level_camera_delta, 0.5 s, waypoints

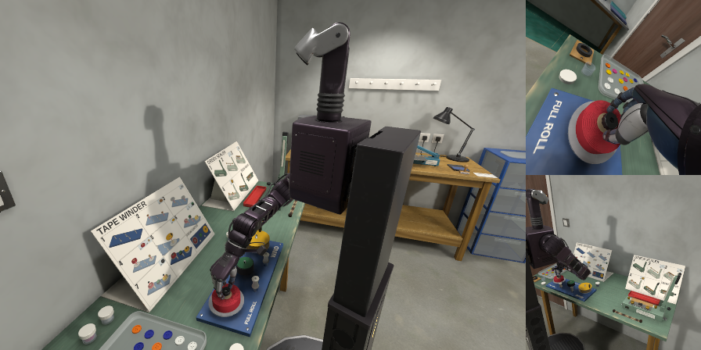R -105 611 568, 0 100 -3, -67 -2 -74, 17, tips 6 19 105, 20 58 105, 6 37 59, -8 34 52, -18 34 47. Base. Camera 686, 0 38 93, 100 -1 0

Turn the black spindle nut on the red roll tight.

R500500500500500500483t503518498i501481496m500500500r500500500l500500500 B500500500
